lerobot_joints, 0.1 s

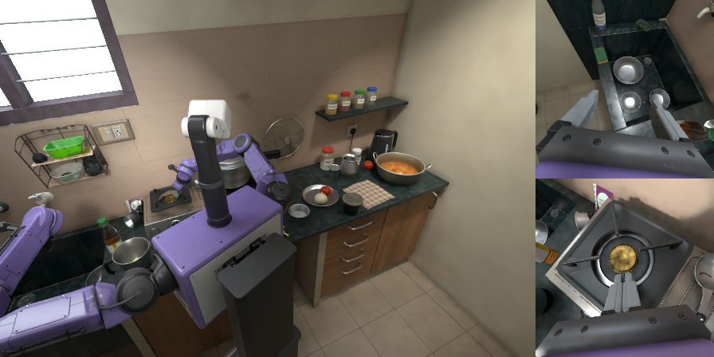R joints 112 22 45 76 98 37 14, 694 -124 184, 49 22 -84, 41 -91 0, 5. L joints 142 77 46 116 31 102 48, 527 453 327, 46 45 -77, 70 -71 0, 88. Torso joints 819. Base. Camera -440 257 974, 62 -56 -55, -69 -72 -5
{"right_j1.pos": 111.9, "right_j2.pos": 22.4, "right_j3.pos": 45.4, "right_j4.pos": 76.1, "right_j5.pos": 98.0, "right_j6.pos": 37.0, "right_j7.pos": 14.0, "right_grip.pos": 5, "left_j1.pos": 141.9, "left_j2.pos": 77.3, "left_j3.pos": 46.2, "left_j4.pos": 115.7, "left_j5.pos": 31.0, "left_j6.pos": 102.1, "left_j7.pos": 48.2, "left_grip.pos": 94, "t1.pos": 818.7, "forward.pos": 0.0, "left.pos": 0.0, "turn_left.pos": 0.0}

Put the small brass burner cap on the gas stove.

{"right_j1.pos": 108.7, "right_j2.pos": 21.0, "right_j3.pos": 45.4, "right_j4.pos": 73.5, "right_j5.pos": 97.3, "right_j6.pos": 34.6, "right_j7.pos": 15.2, "right_grip.pos": 0, "left_j1.pos": 142.1, "left_j2.pos": 77.6, "left_j3.pos": 46.2, "left_j4.pos": 116.0, "left_j5.pos": 30.8, "left_j6.pos": 102.3, "left_j7.pos": 48.0, "left_grip.pos": 94, "t1.pos": 818.9, "forward.pos": 0.0, "left.pos": 0.0, "turn_left.pos": 0.0}
